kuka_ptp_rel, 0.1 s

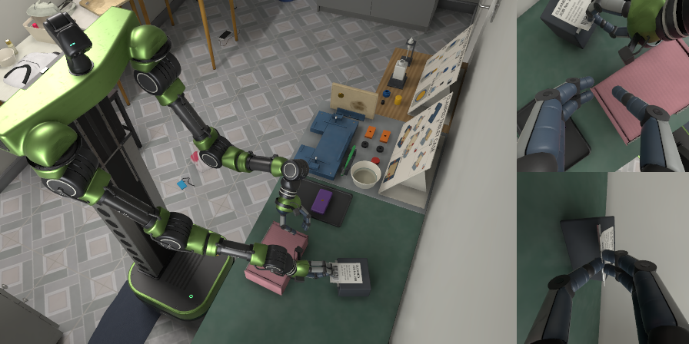R joints -15 33 47 8 -48 -15, 801 9 885, 85 42 -31, 28 14 95, 0, tips 0 -6 144, 12 6 146, -12 6 146. L joints -2 21 88 44 -106 52, 646 94 954, 46 -24 -86, -65 -75 -14, 26, tips 0 22 145, 12 -21 147, -12 -21 147. Torso joints 676. Base. Camera 921 -590 2323, -31 51 -81, 90 43 -7

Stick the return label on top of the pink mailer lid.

R: PTP_REL {A1 0.04, A2 -1.61, A3 4.70, A4 -0.24, A5 -3.09, A6 0.41}
L: PTP_REL {A1 0.02, A2 0.04, A3 -0.10, A4 0.00, A5 0.02, A6 -0.04}
L: GRIP(25.7)
